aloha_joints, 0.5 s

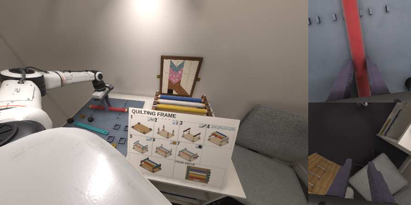R joints 132 78 -99 118 -66 114 -97, 320 -360 324, 0 0 -100, 61 79 0, 34. L joints 82 86 -104 64 100 -70 98, 343 676 27, 0 -1 -100, -85 -52 0, 27. Torso joints 394. Base. Head 40 40. Camera 135 55 553, 59 49 -64, 64 -76 0
[1.429, 1.497, -1.823, 1.126, 1.744, -1.214, 1.714, 0.21, 2.307, 1.358, -1.724, 2.064, -1.144, 1.982, -1.694, 0.27, 0.394, 0.000, 0.000, 0.000, 0.700, 0.700]

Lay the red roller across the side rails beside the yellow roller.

[1.556, 1.551, -1.668, 1.286, 1.603, -1.476, 1.850, 0.01, 2.307, 1.358, -1.725, 2.064, -1.145, 1.982, -1.695, 0.27, 0.394, 0.000, 0.000, 0.000, 0.700, 0.700]
